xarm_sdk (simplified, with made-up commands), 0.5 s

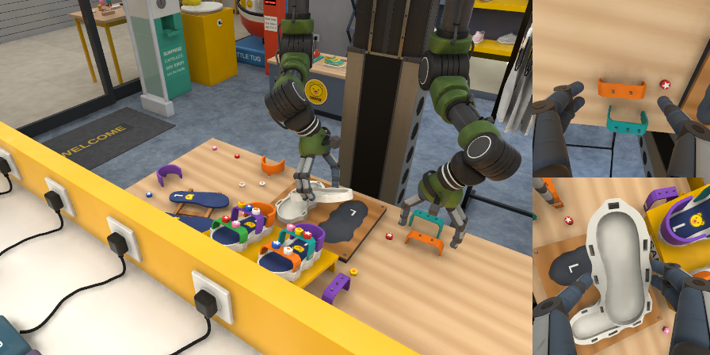R 422 75 118, 28 38 -88, 95 -26 19, 77, tips 0 -47 146, 12 47 146, -12 47 146. L 349 322 61, 0 0 -100, 4 -100 0, 103, tips 0 61 146, 12 -59 147, -12 -59 147. Base. Camera 1102 438 691, -64 -51 -57, -60 80 -3
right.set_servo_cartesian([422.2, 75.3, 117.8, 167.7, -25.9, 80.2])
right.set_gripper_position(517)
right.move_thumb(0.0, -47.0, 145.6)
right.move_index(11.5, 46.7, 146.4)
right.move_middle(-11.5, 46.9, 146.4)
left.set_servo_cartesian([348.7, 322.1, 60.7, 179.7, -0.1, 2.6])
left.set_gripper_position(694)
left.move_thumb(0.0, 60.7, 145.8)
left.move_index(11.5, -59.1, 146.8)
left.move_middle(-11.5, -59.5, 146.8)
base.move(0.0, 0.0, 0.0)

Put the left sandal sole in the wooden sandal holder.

right.set_servo_cartesian([419.1, 157.5, 80.5, 156.4, -7.2, 135.6])
right.set_gripper_position(417)
right.move_thumb(0.0, -38.5, 145.5)
right.move_index(11.5, 39.6, 146.4)
right.move_middle(-11.5, 39.8, 146.4)
left.set_servo_cartesian([348.8, 323.7, 57.9, 180.1, -0.1, 2.6])
left.set_gripper_position(699)
left.move_thumb(0.0, 61.2, 145.7)
left.move_index(11.5, -59.8, 146.8)
left.move_middle(-11.5, -59.8, 146.7)
base.move(-0.1, -0.2, 0.0)
